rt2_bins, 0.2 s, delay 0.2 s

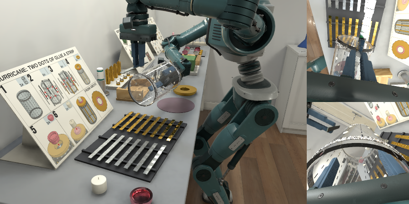R 369 266 157, 50 87 -1, 55 -33 -77, 82. L 432 367 254, 0 0 -100, 90 -43 0, 11. Base. Camera 332 1167 459, 6 -92 -40, -100 -6 0

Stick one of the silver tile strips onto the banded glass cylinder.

0 128 128 128 128 128 128 0 103 106 127 127 128 122 238 128 128 128
